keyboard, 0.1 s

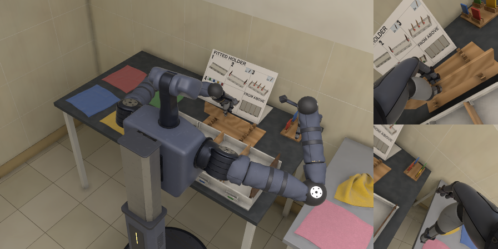R 511 1017 1147, 0 100 0, 59 0 81, 96, tips 15 -12 123, 21 106 124, 4 106 125, -13 107 122, -28 104 102. L 233 1194 1457, 0 100 1, -62 1 -78, 0, tips 14 -40 124, 23 -55 126, 7 -55 125, -10 -42 56, -22 -42 51. Base. Camera 1336, 2 66 75, 100 -2 0

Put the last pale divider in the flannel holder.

L> a8 r1 s2 e3 x1
